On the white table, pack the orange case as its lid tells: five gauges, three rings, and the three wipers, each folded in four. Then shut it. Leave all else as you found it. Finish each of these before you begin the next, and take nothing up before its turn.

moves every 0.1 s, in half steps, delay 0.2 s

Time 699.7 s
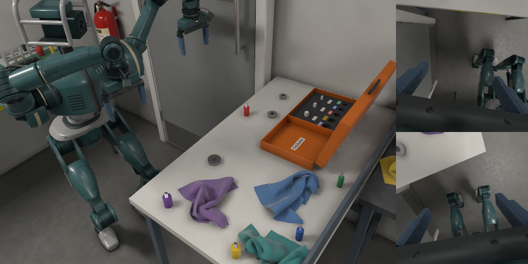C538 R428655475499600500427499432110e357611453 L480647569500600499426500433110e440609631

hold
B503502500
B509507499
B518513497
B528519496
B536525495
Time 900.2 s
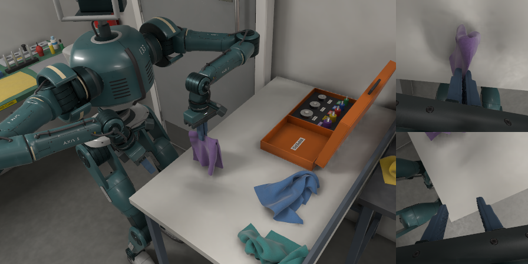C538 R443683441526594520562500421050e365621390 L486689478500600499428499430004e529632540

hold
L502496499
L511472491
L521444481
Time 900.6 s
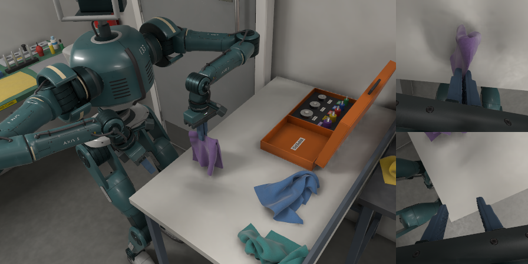C538 R443683441526594520562500421050e365621390 L486689478499600499428499430004e529632540

L525432479
L527434478
L523452480
L521468488
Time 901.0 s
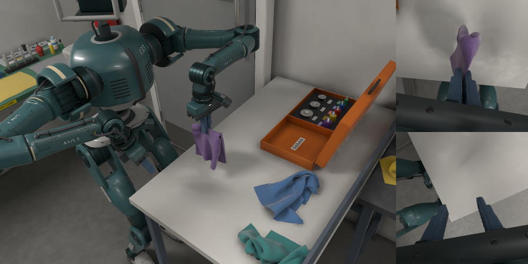C538 R443683441526594520562500421050e365621390 L490677474499600499428499430004e529628539

L532472512
L534478527
L486512487
L444538446e484508426
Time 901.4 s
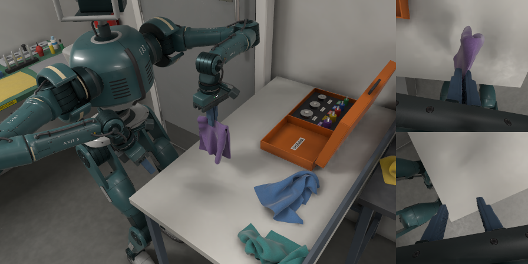C538 R443683441526594520562500421050e365621390 L496669474499600499428499430004e529624541

R498502497502500499500 L487510485
L545468543
L513490515
L451534454
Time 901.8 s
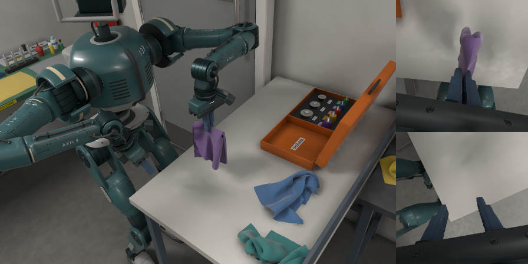C538 R443684441527594521562500421050e365622390 L494671472500600500428500430004e528624536

L464524465502500499500
L513490515
L528480530
hold
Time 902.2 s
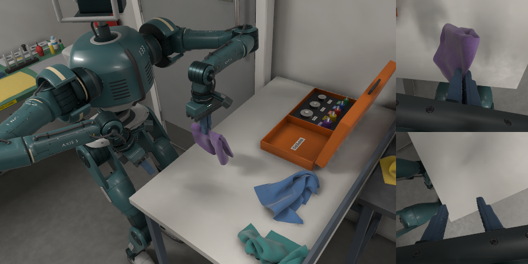C538 R443684441527594521562500421050e365622391 L491673469500600500428500430004e528625534

hold
hold
hold
hold
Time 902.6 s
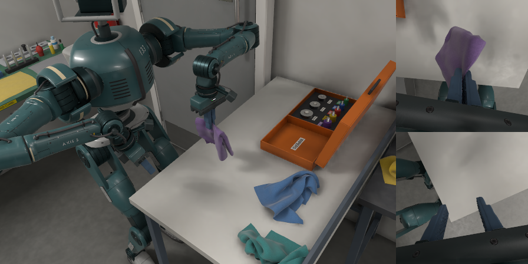C538 R443684441527594521562500421050e365622391 L493671472500600499428499430004e529624538

hold
hold
hold
hold
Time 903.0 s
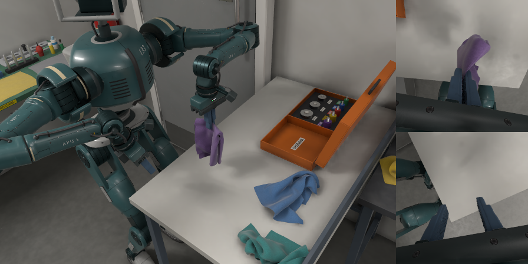C538 R443683441527594521562500421050e365622391 L493671472500600499428499430004e529624538

hold
L518504499500498500500
L535508496500496500500
L550510495500494500500
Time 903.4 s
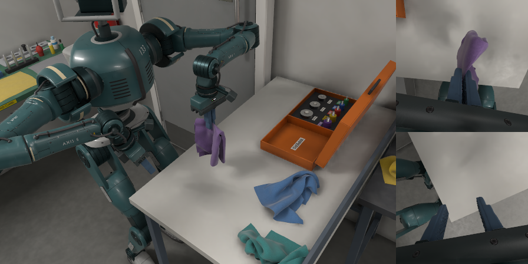C538 R443683441527594521562500421050e365622391 L494671472500600499428499430004e529624538

L559512494500494500500e504500519
L563514494500494500500
L565512493500494500500
R500500500 L565514493502494499500
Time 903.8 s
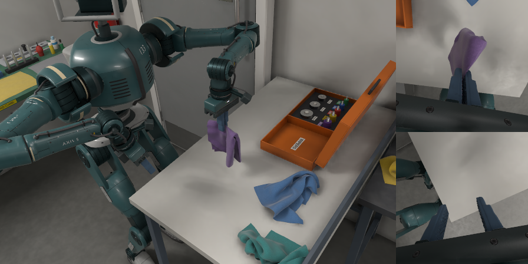C538 R443683441527594521562500421050e365622391 L505674471499600500431499427004e530625541

L563514494502494499500
L563514497499494498500
L564516499499494498500
L563518501500496500500
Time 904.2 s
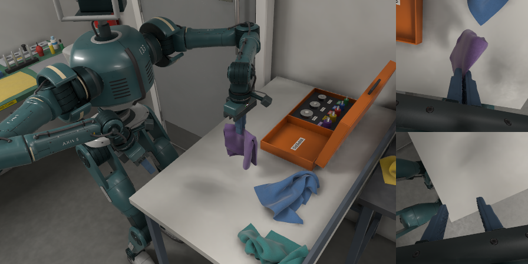C538 R443683441527594521562500421050e365622391 L519677469499600500435500424004e530627543

L562520504500496500500
L560522509
L560524512
L558524513
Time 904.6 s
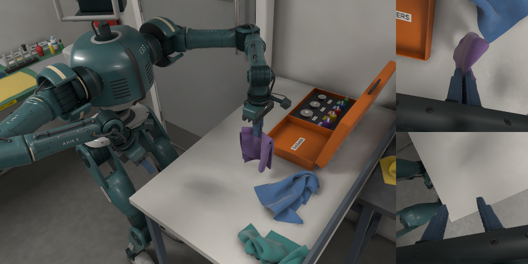C538 R443683441527594521562500421050e365622391 L533681470499600500437500422004e530629545

L555524512
L543520510
L527512508e500498504
L514506504
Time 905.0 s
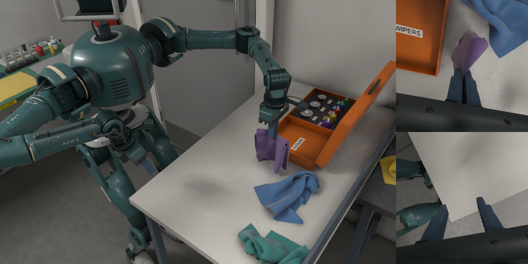C538 R443683441527594521562500421050e365622391 L546686473499600500438500422004e530632546

hold
hold
hold
hold
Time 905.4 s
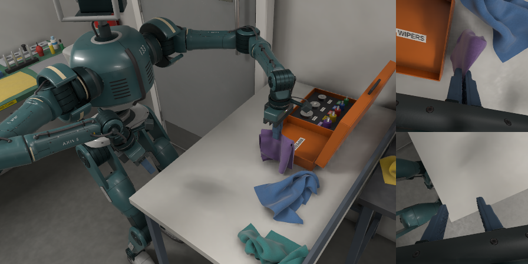C538 R443683441527594521562500421050e365622391 L548688474500600500437500422004e530632547

hold
hold
hold
hold
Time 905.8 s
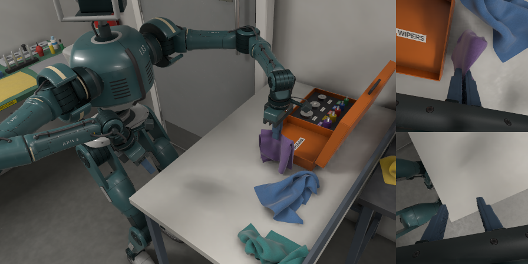C538 R443683441527594521562500421050e365622391 L548688474500600500437500422004e530632547

hold
hold
hold
hold
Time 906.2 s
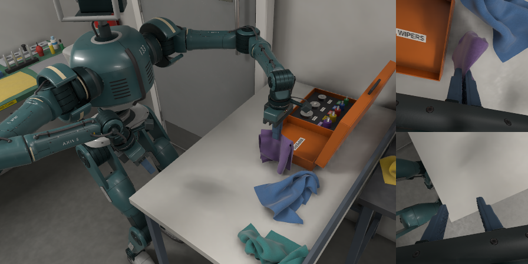C538 R443683441527594521562500421050e365622391 L548688474500600500437500422004e530632547

hold
hold
hold
hold
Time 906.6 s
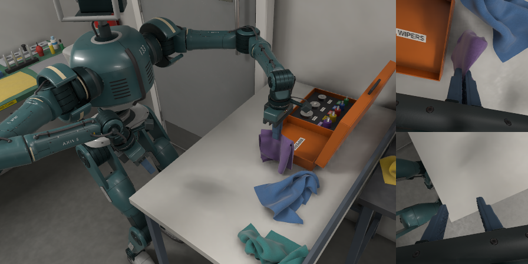C538 R443683441527594521562500421050e365622391 L548688474500600500437500422004e530632547

hold
hold
hold
hold
hold
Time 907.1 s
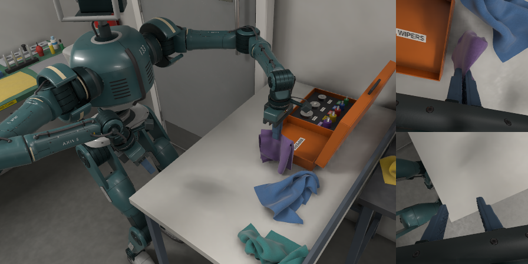C538 R443683441527594521562500421050e365622391 L548688474500600500437500422004e530632547

hold
hold
hold
L506504506498500501500
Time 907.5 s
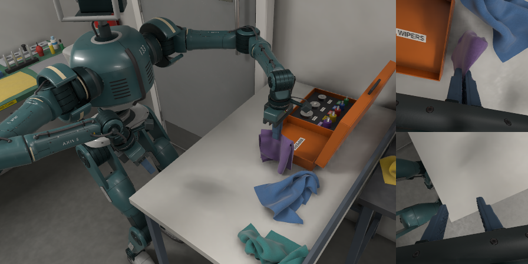C538 R443683441527594521562500421050e365622391 L548688474500600500437500422004e530632547

L511508512497500502500
L517510518496500505500
L521512520494500506500
L522514522493500504500
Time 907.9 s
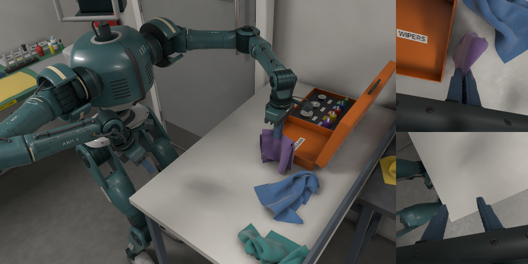C538 R443683441527594521562500421050e365622391 L550689475499600499437498422004e531632548

L522516522493500504500
L522514522494500506500
L522514522496500505500
L520516523495500503500
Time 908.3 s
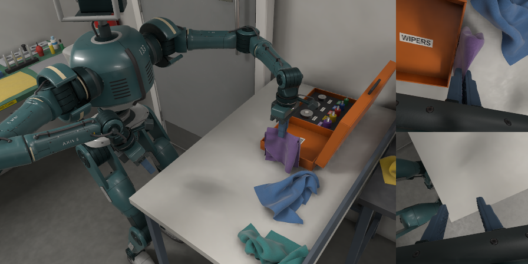C538 R443683441527594521562500421050e365622391 L555692480495600493438492422004e531635554

L522516522493500504500
L521516520492500507500
L519518521492500507500
L519518521492500507500
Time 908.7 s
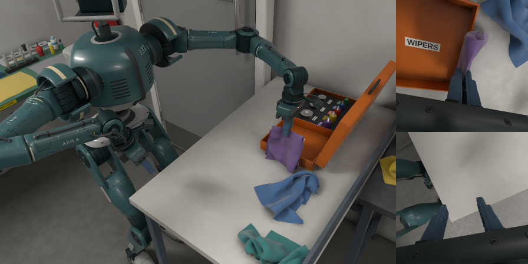C538 R443683441527594521562500421050e365622391 L559695485491599489438486423004e531637558

L519518521492500507500
L519518521492500507500
L517518522492500507500
L517518522492500507500
